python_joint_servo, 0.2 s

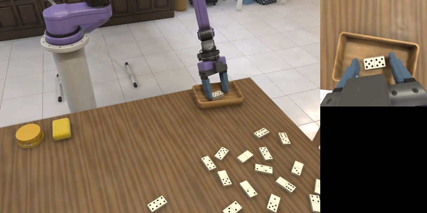R joints -46 23 62 102 89 -23 -37, 521 186 33, 40 -26 -88, -54 -84 0, 68. Camera 713 -635 675, -35 66 -66, 89 46 -1
arm.servo_j([-0.803, 0.401, 1.082, 1.773, 1.553, -0.403, -0.639])
arm.gripper.move(0.068)

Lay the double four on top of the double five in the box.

arm.servo_j([-0.791, 0.396, 1.029, 1.810, 1.585, -0.400, -0.681])
